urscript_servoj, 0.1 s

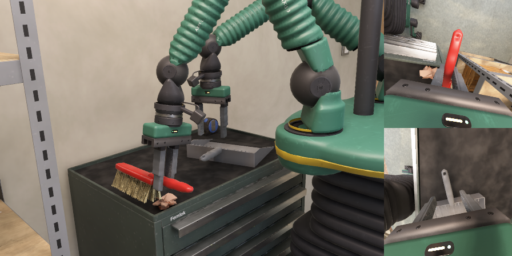R joints -26 46 31 80 -25 61 133, 421 174 119, 0 0 -100, 95 33 0, 66. L joints 44 18 -5 130 -12 25 -38, 275 488 95, 0 17 -98, 0 98 17, 21. Torso joints 773. Base. Camera -398 1002 474, 71 -65 -28, -68 -73 -4
servoj([-0.4544, 0.8040, 0.5462, 1.4037, -0.4419, 1.0579, 2.3208]) # right
rq_move(101) # right
servoj([0.7639, 0.3064, -0.0954, 2.2774, -0.2049, 0.4298, -0.6705]) # left
rq_move(205) # left
set_torso([0.773])
set_base([0.000, 0.000, 0.0000])

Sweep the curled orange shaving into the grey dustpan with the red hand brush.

servoj([-0.4587, 0.8056, 0.5380, 1.4162, -0.4475, 1.0370, 2.3356]) # right
rq_move(115) # right
servoj([0.7691, 0.3002, -0.0925, 2.2828, -0.1998, 0.4249, -0.6766]) # left
rq_move(255) # left
